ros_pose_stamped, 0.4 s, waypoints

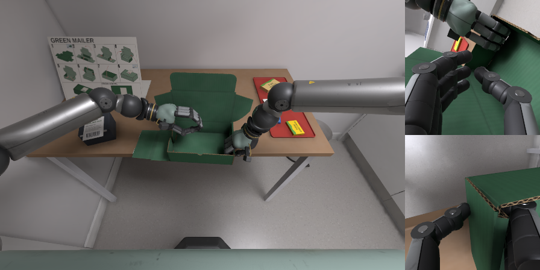R 484 -121 824, 2 29 -96, 4 96 29, 3, tips 0 -10 142, 23 11 145, 0 11 145, -23 10 145. L 529 18 948, -5 -93 -36, -36 35 -86, 4, tips 0 12 145, 23 -10 147, 0 -10 147, -23 -10 147. Base. Head 0 52. Camera 130 0 1407, 61 0 -79, 0 -100 0
right_pose: {position: {x: 0.4840, y: -0.1206, z: 0.8242}, orientation: {x: 0.022, y: 0.989, z: 0.145, w: 0.009}}
right_gripper: {position: 0.0032}
right_thumb: {thumb_x: 0.0000, thumb_y: -0.0101, thumb_z: 0.1417}
right_index: {index_x: 0.0230, index_y: 0.0113, index_z: 0.1450}
right_middle: {middle_x: 0.0000, middle_y: 0.0108, middle_z: 0.1450}
right_ring: {ring_x: -0.0230, ring_y: 0.0102, ring_z: 0.1450}
left_pose: {position: {x: 0.5294, y: 0.0184, z: 0.9478}, orientation: {x: 0.140, y: -0.813, z: 0.552, w: 0.124}}
left_gripper: {position: 0.0036}
left_thumb: {thumb_x: 0.0000, thumb_y: 0.0115, thumb_z: 0.1448}
left_index: {index_x: 0.0230, index_y: -0.0098, index_z: 0.1466}
left_middle: {middle_x: 0.0000, middle_y: -0.0098, middle_z: 0.1467}
left_ring: {ring_x: -0.0230, ring_y: -0.0098, ring_z: 0.1468}
base: {forward: 0.0000, left: 0.0000, turn_left: 0.000}
head: {pan: -0.003, tilt: 0.909}

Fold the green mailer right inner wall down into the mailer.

right_pose: {position: {x: 0.4839, y: -0.1206, z: 0.8243}, orientation: {x: 0.021, y: 0.989, z: 0.146, w: 0.010}}
right_gripper: {position: 0.0000}
right_thumb: {thumb_x: 0.0000, thumb_y: 0.0100, thumb_z: 0.1307}
right_index: {index_x: 0.0230, index_y: -0.0045, index_z: 0.1372}
right_middle: {middle_x: 0.0000, middle_y: -0.0033, middle_z: 0.1388}
right_ring: {ring_x: -0.0230, ring_y: -0.0045, ring_z: 0.1380}
left_pose: {position: {x: 0.5450, y: -0.0436, z: 0.9467}, orientation: {x: 0.049, y: -0.853, z: 0.519, w: 0.026}}
left_gripper: {position: 0.0038}
left_thumb: {thumb_x: 0.0000, thumb_y: 0.0118, thumb_z: 0.1447}
left_index: {index_x: 0.0230, index_y: -0.0101, index_z: 0.1466}
left_middle: {middle_x: 0.0000, middle_y: -0.0092, middle_z: 0.1466}
left_ring: {ring_x: -0.0230, ring_y: -0.0095, ring_z: 0.1467}
